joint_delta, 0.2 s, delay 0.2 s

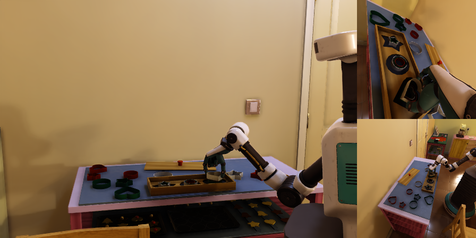R joints 37 21 105 18 -98 9, 564 -344 62, 0 0 -100, 100 -10 0, 42, tips 15 6 125, 15 84 125, 6 44 66, -10 41 59, -21 40 54. Torso joints 270. Base. Camera 12 989 532, 47 -87 -16, -88 -48 0

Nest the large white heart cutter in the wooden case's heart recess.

R491502495507515492485t500506500i501495500m500500501r500500500l500500500 B500500500
